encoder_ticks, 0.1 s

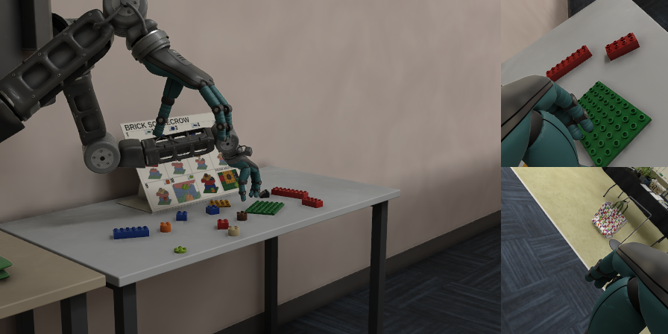R joints 44 47 -22 112 46 -97 31, 563 -298 1137, 0 0 -100, 100 0 0, 96, tips 15 -12 123, 21 106 124, 4 106 125, -13 107 122. L joints 1 15 30 91 -13 -72 46, 424 618 799, 1 1 -100, -30 -95 -1, 41, tips 15 -19 124, 24 -75 126, 6 -74 126, -10 -40 66. Torso joints 402. Base. Camera 936 -1368 1308, -24 95 -20, 97 25 0
2549,2580,1797,3328,2573,950,2404,96,15,-12,123,21,106,124,4,106,125,-13,107,122,2060,2217,2388,3083,1895,1230,2569,41,15,-19,124,24,-75,126,6,-74,126,-10,-40,66,402,0,0,2048

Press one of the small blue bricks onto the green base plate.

2547,2580,1797,3329,2572,951,2404,96,15,-12,123,21,106,124,4,106,125,-13,107,122,1958,2221,2411,3177,1992,1257,2485,43,15,-18,124,23,-76,126,6,-76,126,-10,-41,65,402,0,0,2048
